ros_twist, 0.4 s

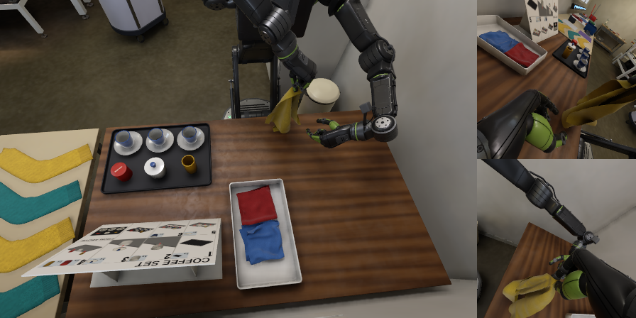R 431 27 266, 1 0 -100, 31 95 0, 0, tips 6 45 122, 18 45 123, 6 45 63, -10 43 56, -22 41 51. L 502 110 135, -81 -32 -49, -52 78 35, 22, tips 15 -21 124, 15 -73 126, 6 -44 74, -10 -40 66, -21 -39 60. Base. Camera 944 -220 802, -44 5 -90, 9 100 1

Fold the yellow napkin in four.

right_twist: {linear: {x: 0.000, y: 0.000, z: 0.000}, angular: {x: 0.00, y: 0.00, z: 0.00}}
right_gripper: {position: 0.000}
right_thumb: {thumb_x: 0.000, thumb_y: 0.000, thumb_z: 0.000}
right_index: {index_x: 0.000, index_y: 0.000, index_z: 0.000}
right_middle: {middle_x: 0.000, middle_y: 0.000, middle_z: 0.000}
right_ring: {ring_x: 0.000, ring_y: 0.000, ring_z: 0.000}
right_little: {little_x: 0.000, little_y: 0.000, little_z: 0.000}
left_twist: {linear: {x: 0.000, y: 0.000, z: 0.000}, angular: {x: 0.00, y: 0.00, z: 0.00}}
left_gripper: {position: 0.023}
left_thumb: {thumb_x: 0.000, thumb_y: 0.000, thumb_z: 0.000}
left_index: {index_x: 0.000, index_y: 0.000, index_z: 0.000}
left_middle: {middle_x: 0.000, middle_y: 0.000, middle_z: 0.000}
left_ring: {ring_x: 0.000, ring_y: 0.000, ring_z: 0.000}
left_little: {little_x: 0.000, little_y: 0.000, little_z: 0.000}
cmd_vel: {linear: {x: 0.000, y: 0.000}, angular: {z: 0.000}}
